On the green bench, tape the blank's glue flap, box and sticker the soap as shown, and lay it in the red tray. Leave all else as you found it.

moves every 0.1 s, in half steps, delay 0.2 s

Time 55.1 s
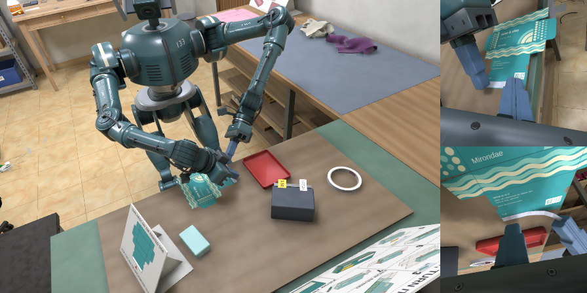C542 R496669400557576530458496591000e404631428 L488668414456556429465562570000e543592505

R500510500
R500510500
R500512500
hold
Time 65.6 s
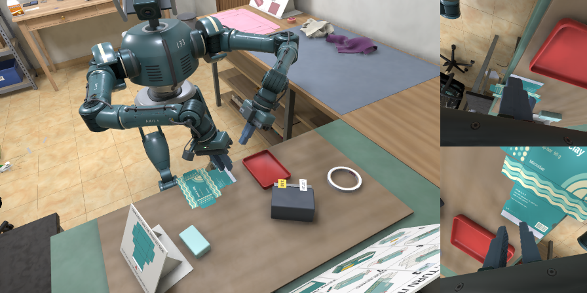C542 R489663403533594488411535530018e397617424 L503657426452584476552505414000e552616511

R459496515423436513500 L531482535506492488500
R457500517423436513500 L531482533506492490500
R457500521423438515500 L531482533506492490500
R457498521421446525500 L531482535506492490500
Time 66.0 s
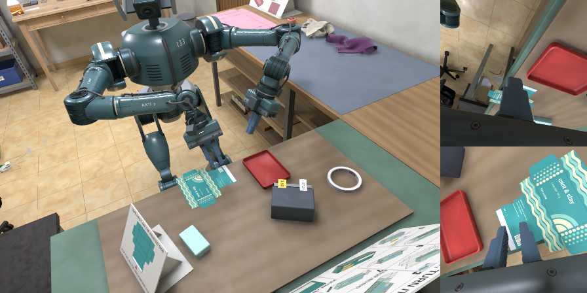C542 R481661406535581453408522469018e388610423 L509653433460589476558504418000e555611518

R457498519419456535500 L531480535506490488500
R459498519417462541500 L533480535506490490500
R457500519418466547500 L531482535506492490500
R457504521428468560500 L529482533506492490500
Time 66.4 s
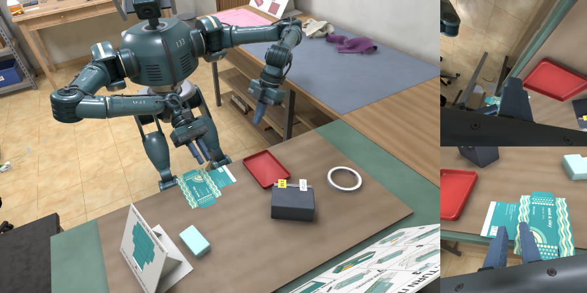C542 R472661410546554430429475435018e381607423 L516649441469592478563503423000e557608524

R455510518438472570500e534468509 L527482531506492490500e503482524
R455516518447478576500e526488505 L525486527506494492500
R459518517457484573500e522500503 L519488523504494494500
R470514513470488559500e522494505 L513492516502496494500
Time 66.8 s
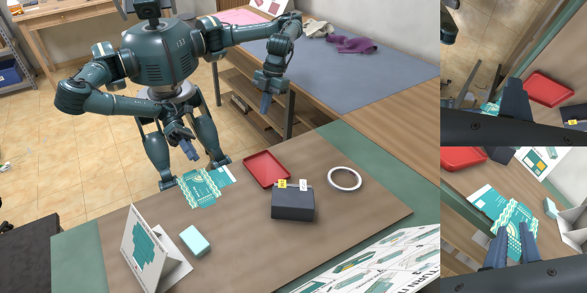C542 R463662414547533418468420450018e387601425 L523645448477595480568501427000e558605529

R480508507479492539500e522492507 L510494512502496496500
R490504504489496520500 L506496506502498498500
hold
hold
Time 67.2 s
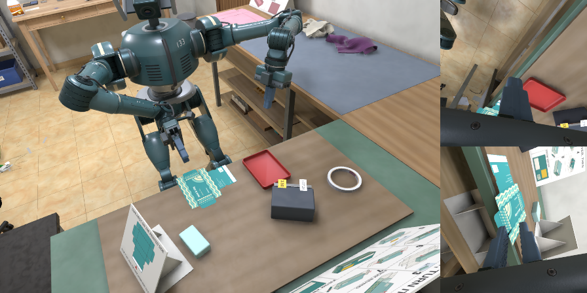C542 R456664417541531414510405471018e391600425 L526643452481596481571500429000e558604532

L500500500
hold
hold
R502502500 L500500502
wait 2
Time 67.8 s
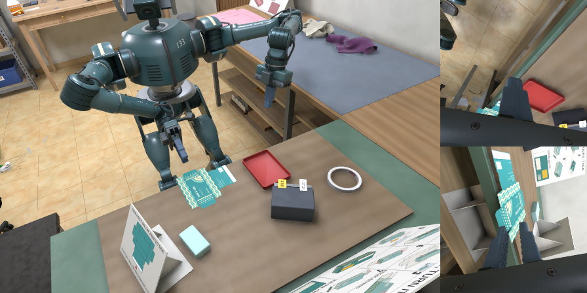C542 R456665417541531414513405472018e391600426 L526643452482597482571500429000e558604533

hold
R500508496490500496500
R502518492478500491500e520548493
R502524492472498487500e516570491 L500500500
R500524492473498485500e508576492
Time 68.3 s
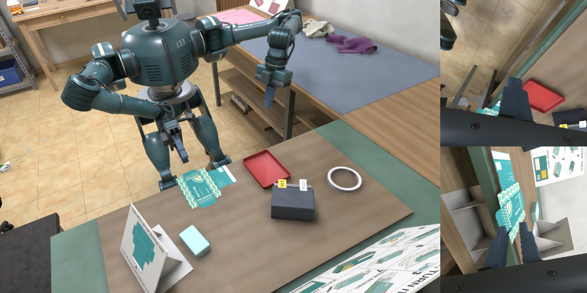C542 R456665417541528413512404474018e393601425 L526643452482597482571500429000e558604533

R502522490474498487500e500570494
R507518484478498489500e494560498 Le500502500
R509512476486500494500e480542495
R511504474e478526497
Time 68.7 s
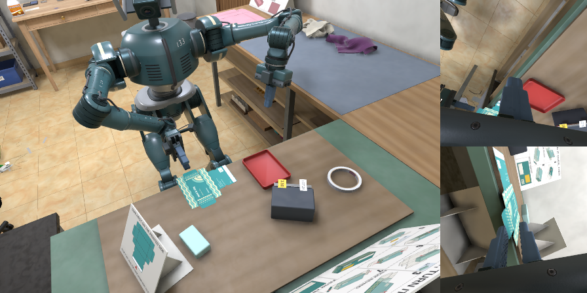C542 R456670415544507410503400494018e395616424 L526642452482597482571500429000e558603533

R513500474e478514497
R511500478e482508497
R506500486e488502498
Re496502500
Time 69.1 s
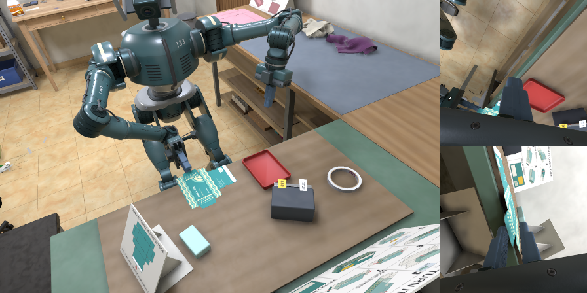C542 R459672410543500410500400500018e391623423 L526642452482597482571500429000e558603533

hold
hold
R500500500500500500482
hold
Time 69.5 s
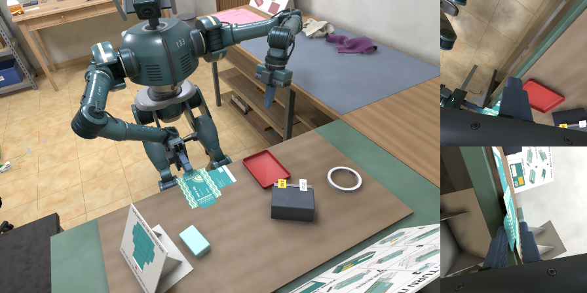C542 R459672408544500410500400500018e390623423 L526643452482597482571500429000e558603533

hold
hold
hold
hold
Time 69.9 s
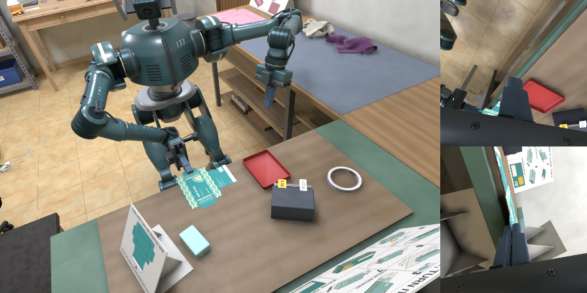C542 R459672408544500410500400500000e390623423 L526643452482597482571500429000e558603533

R500478500502500494500e480500497
R502458500509500482500e458508497
R502454500519500459500e440528498
R504458500532500435500e444538502
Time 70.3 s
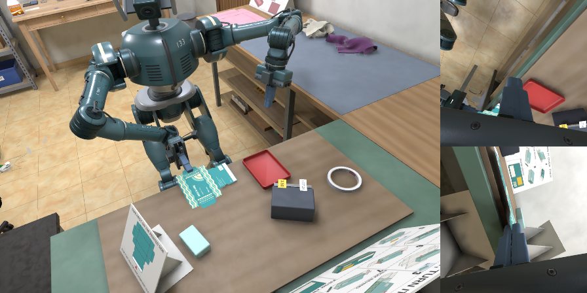C542 R460669408543500410497400498000e388623423 L526643452482597482571500429000e558604533

R504458500541502417500
R506458500543504407500 L500500500
R506468500545504404500
R508480500545502404500
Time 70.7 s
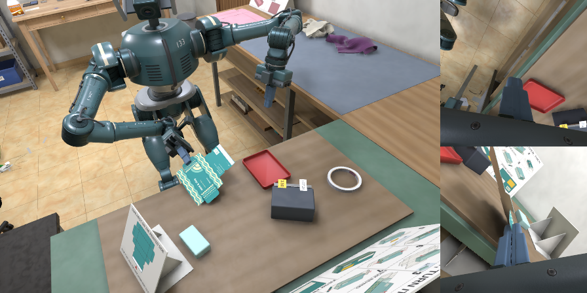C542 R460659408543501410450417476000e377630423 L526643452482597482571500429000e558604533

R508488500543502403500e488548514
R508494500543504403500e493550516
R506502500543504401500e493556520
R506512500543502401500
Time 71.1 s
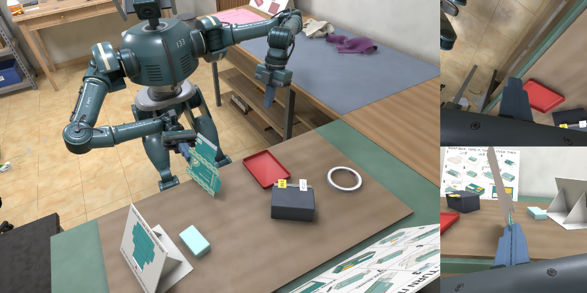C542 R462655408541500409411480460000e373640426 L526643452482597482571500429000e558604533

R506518500543502403500
R504522500539502413500e495552528
R502532500520502455500
R502540500498500504500
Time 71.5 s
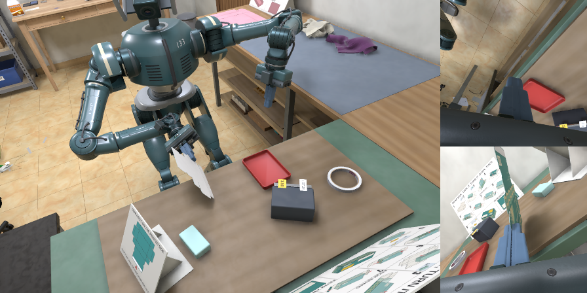C542 R463658408539500408423555468000e372653431 L526643452482597482571500429000e558604533

R502530500476500551500
R500512500463500583500
R500502500459500595500e519454475
R500502500461500593500
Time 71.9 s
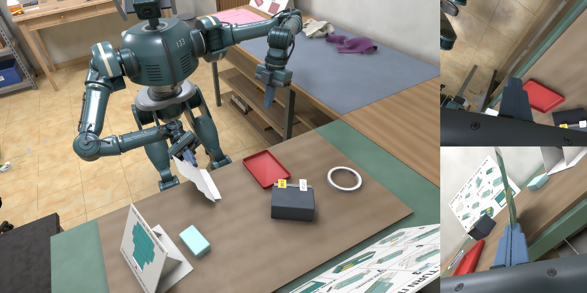C542 R463664408539499408417544465000e372656433 L526643452482597482571500429000e558603533

R500500500467500577500
R498500500476500559500
R498500500485500535500
R500502500493500518500
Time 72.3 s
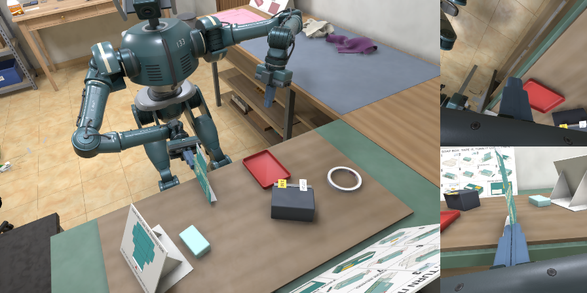C542 R463664408539500408410478462000e376647428 L526643452482597482571500429000e558603533

hold
R502500500502500498500
R500498500507500482500
R500500500515500465500e494512504
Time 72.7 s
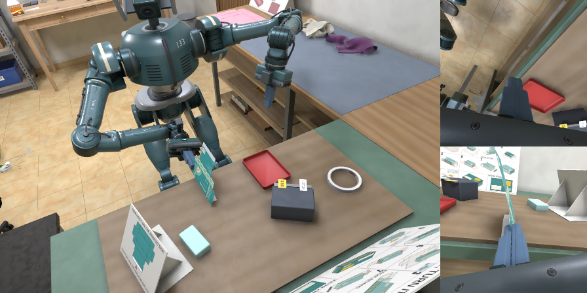C542 R463665408539500408413466464000e377645428 L526643452482597482571500429000e558603533

R500500500526500443500
R500500500535500423500
R500500500539500409500
R500500500541500403500e483544525
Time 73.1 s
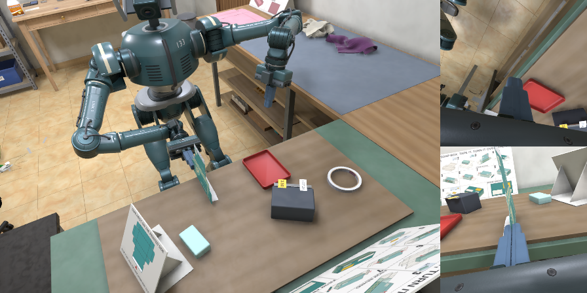C542 R463665408539501408408500461000e375648429 L526643452482597482571500429000e558604533

R500500500541502403500
R500498500541502403500
R500500502541500401500e489540528
R500500502541500401500
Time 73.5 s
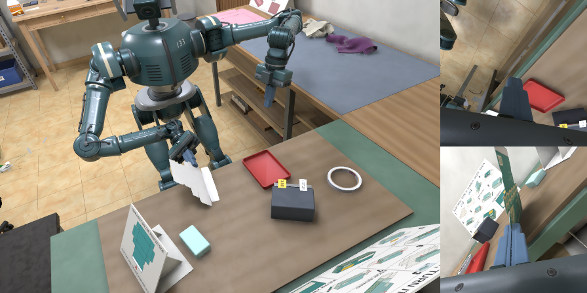C542 R463665408538500408433569472000e372658434 L526643452482597482571500429000e558603533

R500500500541500401500
R500500500543500401500e493538534
R500500500543500401500
R500500500541500401500e497536534
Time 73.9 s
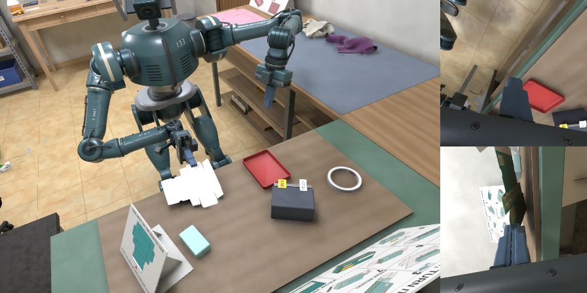C542 R463665408539500408498600499000e369667441 L526643452482597482571500429000e558604533

R500500500541500401500
R500500500541500403500
R500498502537500411500e501530536
R500500500533500425500
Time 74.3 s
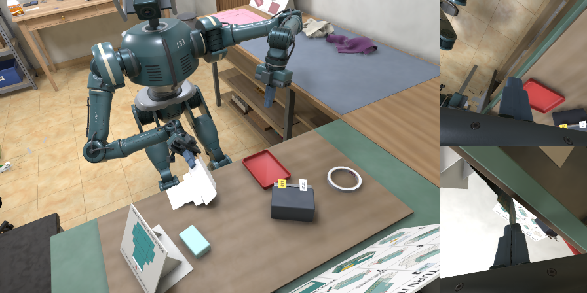C542 R463665408539500408564572527000e368675448 L526643452482597482571500429000e558604533

R500500500524500447500
R500500500513500468500
R500500502507500484500
R500500500
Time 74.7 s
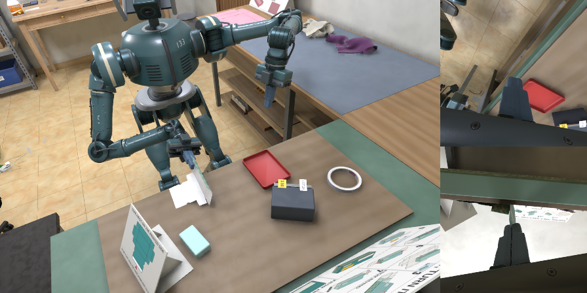C542 R463665408539500408589528537000e369680455 L526643452482597482571500429000e558604533

R500500500498500506500
R500500500491500520500
R500500500483500541500e497482478
R500500500474500561500
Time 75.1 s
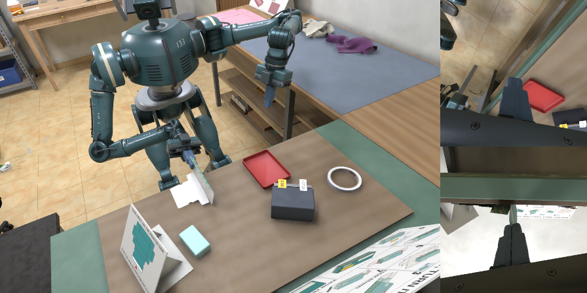C542 R463665408539500408589527537000e369681456 L526643452482597482571500429000e558604533

R500504500465500581500
R500510500461500593500e497468462
R500514500459500595500e499464460
R500518498461500591500e501468466
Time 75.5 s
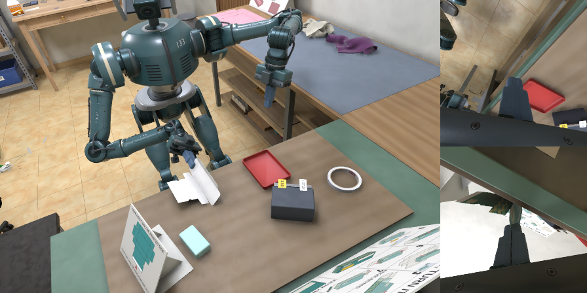C542 R463665408539500408564572527000e368677451 L526643452482597482571500429000e558603533

R500516498467500575500
R500512500476500555500
R500516502487500532500
R500520500496500514500
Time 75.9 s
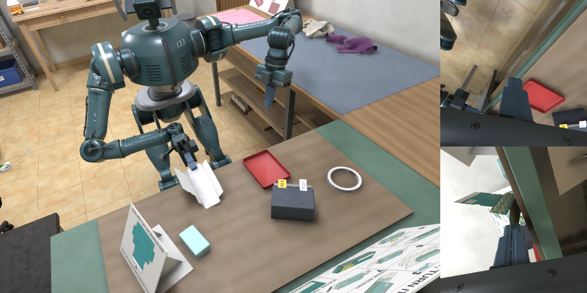C542 R463668408539500408510599504000e369670444 L526643452482597482571500429000e558604533

R500516500
hold
hold
hold
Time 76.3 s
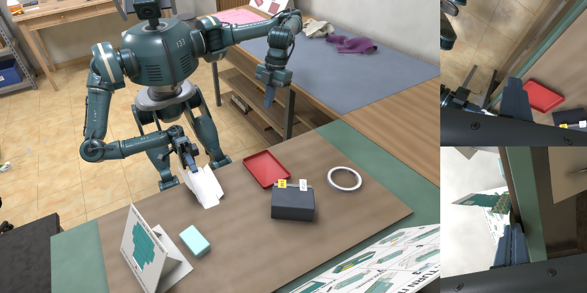C542 R463671408538500408500600500000e369670443 L526643452482597482571500429000e558604533

R500500500500500500540 L494500492500500500540
L491500482502498498540
L485502471502498498540
R498500502 L481502465502498498540
R491498518 L477502459502496498540
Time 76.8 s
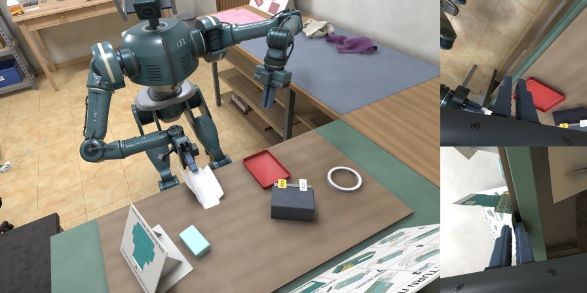C542 R463671408539500408500600500012e369670444 L525643450482597482571500430012e558603531

R485494535 L476502455504496496540
R483482541506500502500 L474504453504496496540
R485468537514500504500e498494494 L474504453502496496540
R487454530522498509500 L474504453502496498540
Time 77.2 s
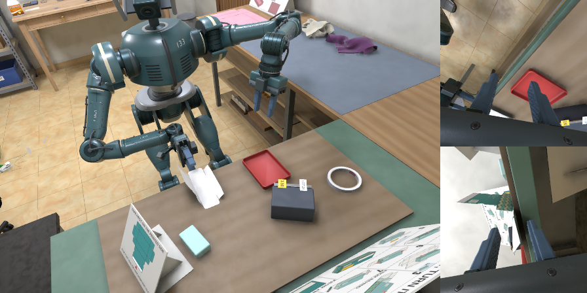C542 R462671412539500408500600500040e368671445 L521643442484597484573500431048e554602521

R491448524530496511500 L474502453502494498539
R495462524542488513500 L474502453502496496500e468486453
R497478528552482514500 L474502453502496496500
R497490528562476514500e504486488 L476500453504496496500
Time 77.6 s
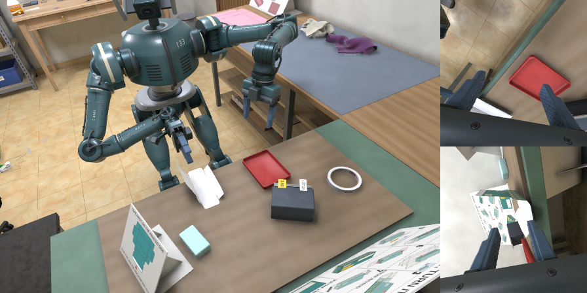C542 R459662419539516410494599515040e369669443 L515644432487598486575501434084e549600509

R501496532568472514500e506488488 L476502455504496496500
R499498536572470515500 L474502455502496496500
R499496540574468515500 L474504455502496498500
R496494544575468517500e509468474 L476504453502496498500
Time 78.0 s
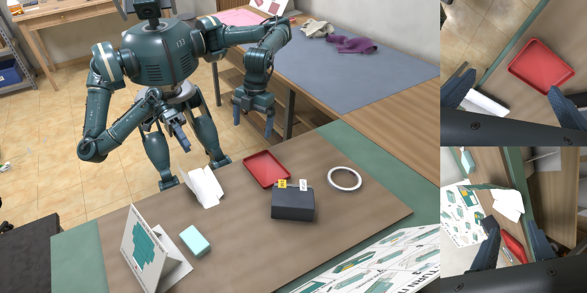C542 R458659425549556433480582553040e370665440 L509644422490599489577500436105e540598499

R496492546575466517500e495444464 L476502455502496496500
R492488544573468517500e491442466 L477502459502496496500
R491484540572472515500e495452474 L481502465502496498500
R493486532558478512500e503470484 L487502476
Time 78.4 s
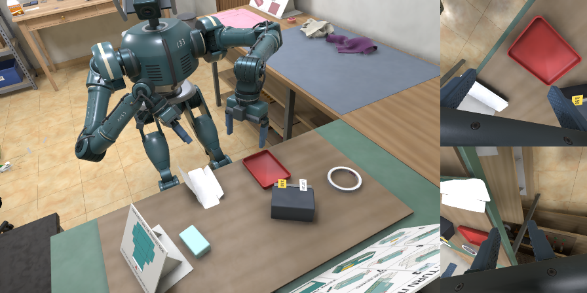C542 R458658433551584483457542580040e371658434 L504645413492599490579500438105e530598489

R495488524542484507500e508490494 L491500484500498498500
R498494514524490505500e508498498 L494500492
hold
hold
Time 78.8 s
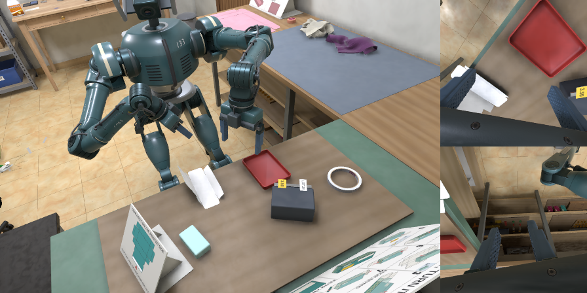C542 R456654440544586528441504581040e372651430 L501645407494599492580500440105e523599484

hold
B501500500
B507498495
B519494485
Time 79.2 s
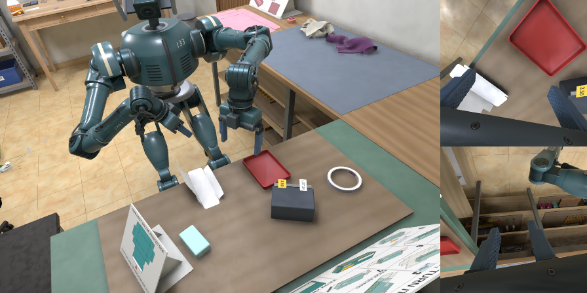C542 R456654441542585532440500580040e372651430 L500645407494599491580500440105e522599484

B533489473
B545484464
B553481457
B557479455
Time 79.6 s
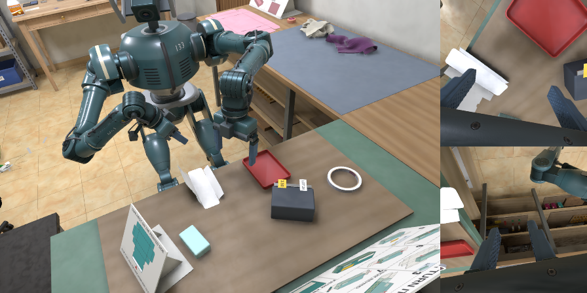C542 R452654429544585529444500583040e369651425 L494645393493599491577499436105e521599473

B556480455
B550482460
B541485467
B528490477
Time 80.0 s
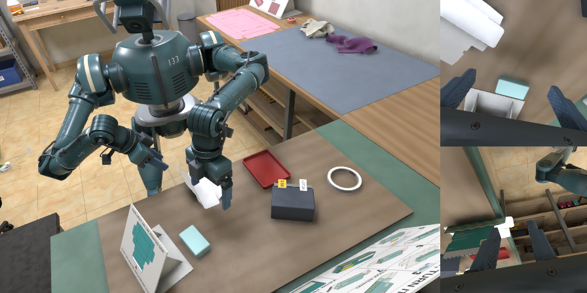C542 R440654401547585524455500590040e357651409 L477645360493599493568500426105e514599436

B514495488
hold
hold
R500500502
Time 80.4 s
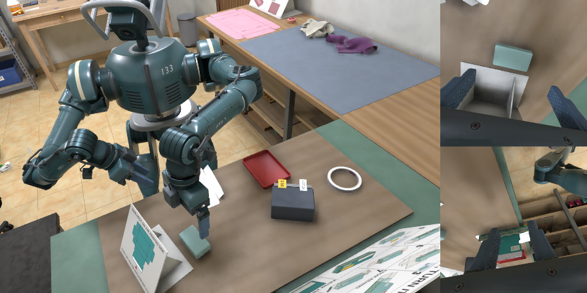C542 R433654390549585521461500592040e349651400 L467645346492599493563500422105e507599416

L500500498
hold
hold
L498528500502500496500
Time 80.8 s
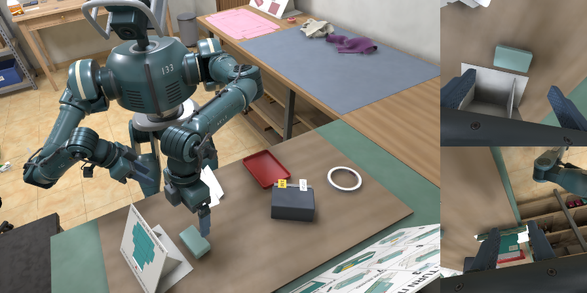C542 R433654391549585521461500592040e349651401 L468645347492599493563500423105e507599417

L496558500506500492500
L496584500508502490500
L496588500508502490500
L498576500506500494500
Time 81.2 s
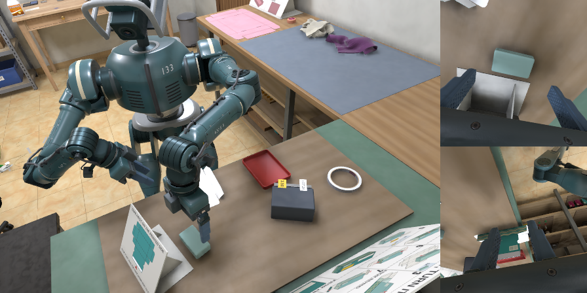C542 R433654391549585521461500592040e349651401 L467653347496600496563500422105e506602415

L498556500504500496500
L500542500e494512498
L498534500e496508498
L500520500
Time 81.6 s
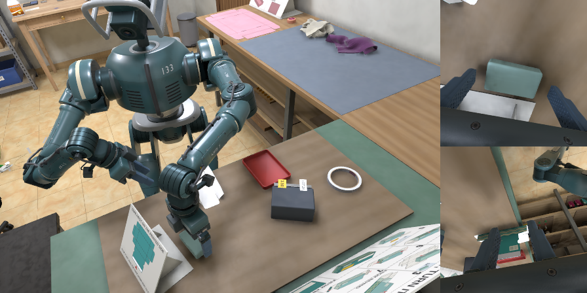C542 R433654391549585521461500592040e349651401 L466668347500600500563500422105e502610413

hold
hold
hold
hold
hold
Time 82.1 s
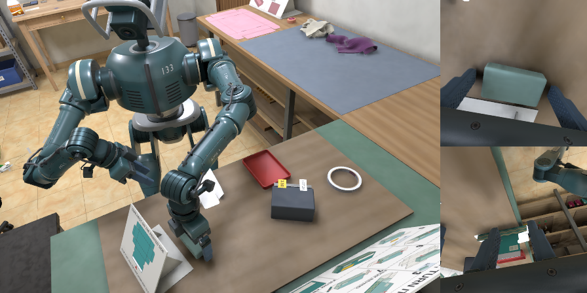C542 R433654391549585521461500592040e349651401 L466671347500600500563500422105e502611413

hold
L500498502
hold
hold
hold
L500500500500500500469
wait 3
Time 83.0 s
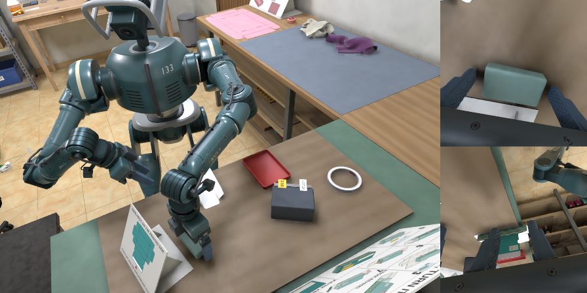C542 R433654391549585521461500592040e349651401 L466671347500600500563500422105e502611413

hold
hold
hold
L500500500500500500493
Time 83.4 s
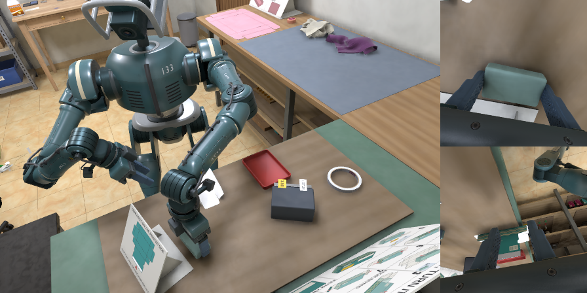C542 R433654391549585521461500592040e349651401 L466671347500600500563500422079e502611413

L500500500500500500504
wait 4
L502478502
L508456506500504500500
L529446525500512500500
L552454548500522500500
L566464564500528500500
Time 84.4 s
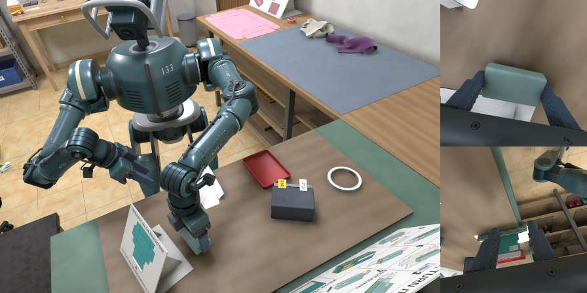C542 R433654391549585521461500592040e349651401 L467665348500600500561500421079e504609413

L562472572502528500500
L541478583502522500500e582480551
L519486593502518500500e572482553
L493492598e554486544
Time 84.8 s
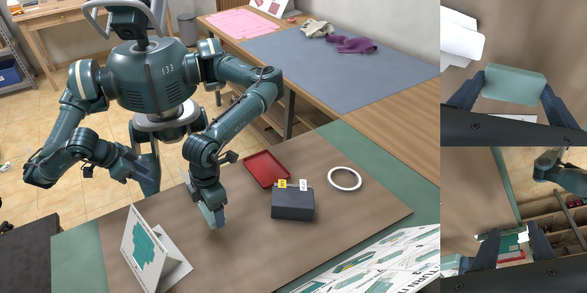C542 R433654391549585521461500592040e349651401 L480658362500600500545499411079e522604421

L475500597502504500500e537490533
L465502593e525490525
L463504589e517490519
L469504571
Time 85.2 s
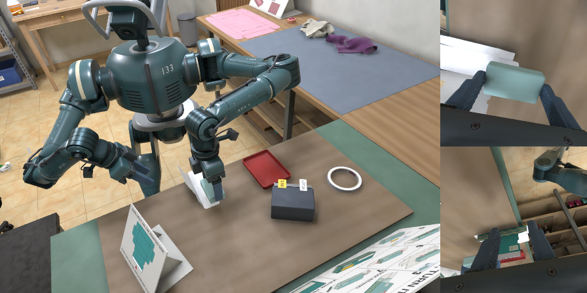C542 R433654391549585521461500592040e349651401 L478657382500600499539499408080e534600431

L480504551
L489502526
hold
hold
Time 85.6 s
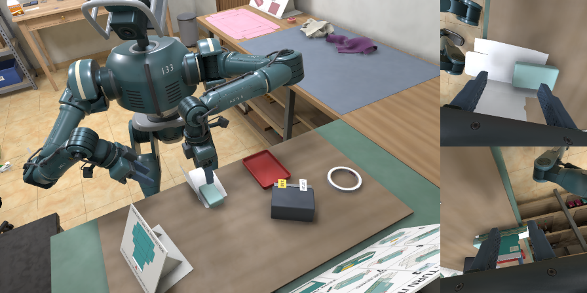C542 R433654391549585521461500592040e349651401 L473657395500600500539500408073e537599434

hold
L509510484500498500529
L515520467500494500500
L520526457500494500500
L517528459500494500500
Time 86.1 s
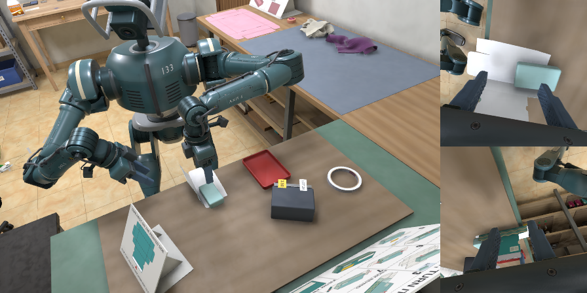C542 R433654391549585521461500592040e349651401 L473658394500600500540500408079e537599434

L513532470
L507536484
L502538494
L500536498
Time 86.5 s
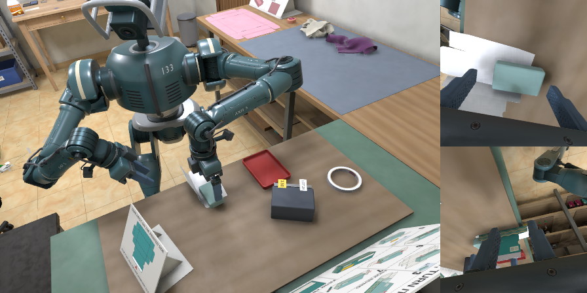C542 R433654391549585521461500592040e349651401 L477664386500600500543500410102e536603432

L500522500
hold
hold
L500500500500498500469
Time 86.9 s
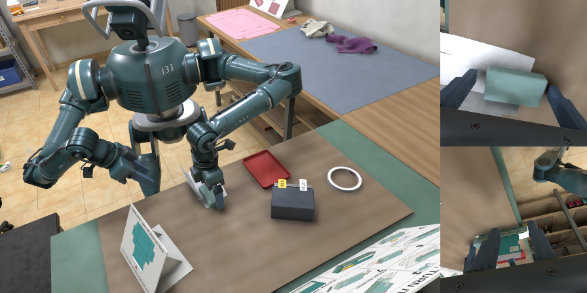C542 R433654391549585521461500592040e349651401 L477671385500600500543500410102e536607431

hold
hold
hold
hold
